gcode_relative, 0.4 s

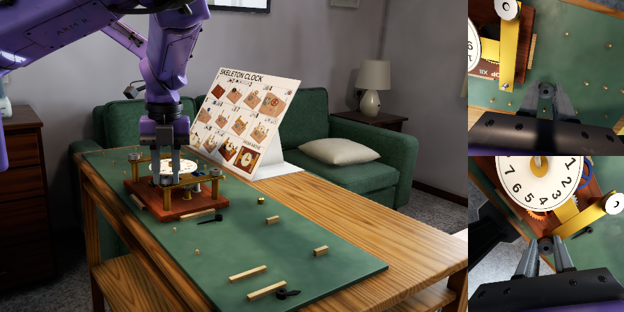R 404 -112 896, 0 1 -100, 91 -42 0, 27. L 501 150 901, 0 0 -100, -5 100 0, 26. Base. Camera 109 -820 1179, 52 80 -30, 84 -54 3

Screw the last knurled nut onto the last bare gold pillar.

T1 G91 G1 X-0.1 Y0.4 Z-0.2 A0.0 B0.0 C-44.5 S0.3
T2 G91 G1 X12.2 Y-48.7 Z6.7 A0.3 B-0.3 C25.4 S0.0
